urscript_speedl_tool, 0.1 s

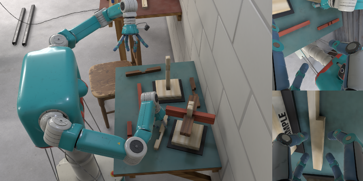R 44 1215 866, 28 96 2, -43 11 90, 53, tips 0 -33 123, 33 0 123, 0 33 123, -33 0 123. L -97 905 1111, -1 84 -54, 51 -46 -72, 60, tips 0 37 123, 92 0 112, 0 -36 123, -92 0 112. Base. Camera 1252, -6 74 67, 100 8 0

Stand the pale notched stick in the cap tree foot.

speedl(in_tool([0.001, 0.003, 0.044, 0.00, 0.00, 0.00]), a=5) # right
rq_move(166) # right
set_thumb([0.000, 0.015, 0.000]) # right
set_index([-0.015, 0.000, 0.000]) # right
set_middle([0.000, -0.015, 0.000]) # right
set_ring([0.015, 0.000, 0.000]) # right
speedl(in_tool([0.000, 0.000, 0.000, 0.00, 0.00, 0.00]), a=5) # left
rq_move(134) # left
set_thumb([0.000, 0.000, 0.000]) # left
set_index([-0.010, 0.000, 0.008]) # left
set_middle([0.000, 0.000, 0.000]) # left
set_ring([0.000, 0.000, 0.000]) # left
set_base([0.000, 0.000, 0.00])
